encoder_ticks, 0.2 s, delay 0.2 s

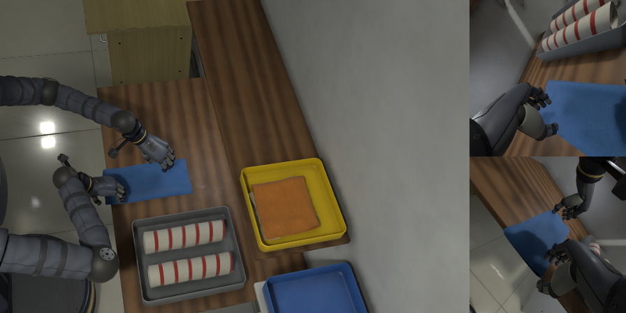R joints 64 13 -104 115 21 -92 90, 397 35 893, 5 -13 -99, 97 26 1, 45, tips 15 17 124, 21 77 126, 4 77 125, -12 78 122, -27 80 109. L joints 37 31 -46 99 36 -65 2, 577 119 920, 13 11 -99, -75 66 -3, 41, tips 15 -19 125, 21 -75 125, 4 -75 125, -13 -75 121, -27 -77 109. Torso joints 776. Base. Camera 431 -783 2424, 23 49 -84, 96 -25 12
2777,2197,867,3354,2289,996,3070,45,15,17,124,21,77,126,4,77,125,-12,78,122,-27,80,109,2469,2399,1528,3175,2460,1303,2071,41,15,-19,125,21,-75,125,4,-75,125,-13,-75,121,-27,-77,109,776,0,0,2048

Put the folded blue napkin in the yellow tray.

2762,2222,789,3411,2112,998,3146,51,15,13,124,21,79,126,4,79,125,-12,80,122,-28,82,109,2310,2542,1613,3354,2451,1434,2128,45,15,-16,125,21,-77,125,4,-77,125,-13,-78,121,-27,-80,109,776,0,0,2048
